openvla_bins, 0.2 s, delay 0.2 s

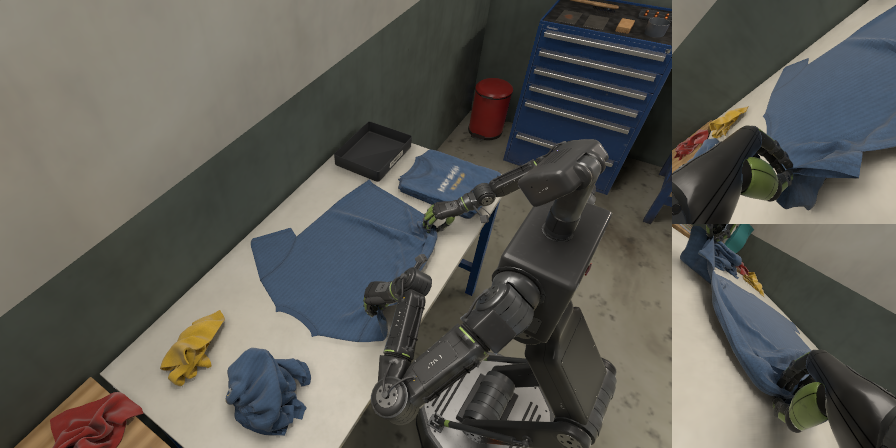R 361 22 1709, -32 67 66, -94 -16 -29, 15, tips 16 35 122, 21 64 125, 4 67 125, -12 64 121, -28 66 109. L 130 244 1371, 6 68 73, 89 29 -35, 0, tips 15 -42 123, 21 -55 125, 4 -54 125, -12 -51 122, -28 -53 110. Base. Camera 1294, -6 -68 -73

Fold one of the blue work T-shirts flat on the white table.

129 129 129 128 128 128 25 128 129 128 128 127 128 128 128 128 128 127 128 128 127 128 128 128 128 128 128 128 0 128 128 128 128 128 128 128 128 128 128 128 128 128 128 128 128 128 128
